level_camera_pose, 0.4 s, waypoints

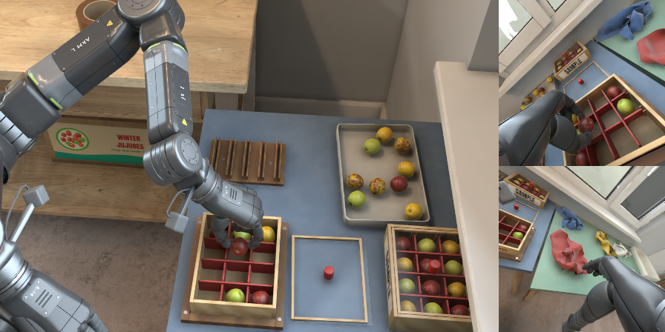R -234 847 421, 0 100 0, 90 0 -45, 96, tips 15 -12 123, 21 106 124, 4 106 125, -13 107 122, -28 104 102. L -13 972 665, 0 100 0, -100 0 8, 15, tips 15 -26 124, 15 -67 125, 6 -44 64, -10 -43 57, -21 -41 52. Camera 1034, 0 76 66, 100 0 0
R441712355500600500590500455096t500500500i500500500m500500500r500500500l500500500 L497743416500600500400500508015t500500500i500500500m500500500r500500500l500500500

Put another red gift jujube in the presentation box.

R442712355500600500590500456096 L497745416501600500400501508001t500495499i501506499r500501501l501500500
